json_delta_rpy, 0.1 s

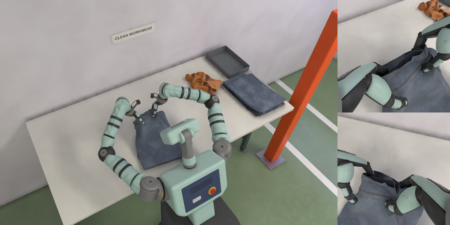R 566 -26 161, -44 53 -73, 79 -16 -59, 19, tips 15 31 103, 17 72 108, 3 52 107. L 567 47 141, -66 -38 -65, -75 22 63, 40, tips 13 -10 105, 18 -61 106, 4 -65 106. Base. Camera -496 550 1554, 56 -36 -75, -52 -86 3

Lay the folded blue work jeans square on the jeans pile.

{"right": {"grip": 0.05}, "left": {"grip": 0.39, "thumb": {"thumb_x": 0.0, "thumb_y": -1.0, "thumb_z": 0.0}, "index": {"index_x": 0.0, "index_y": 1.6, "index_z": 0.0}, "middle": {"middle_x": 0.0, "middle_y": 1.6, "middle_z": 0.0}}}
